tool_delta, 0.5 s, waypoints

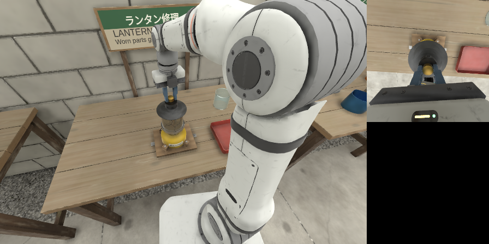R -53 370 473, 0 100 0, 92 0 40, 27. Camera 676, 0 74 67, 100 0 0

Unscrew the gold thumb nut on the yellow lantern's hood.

R500500498500500368473
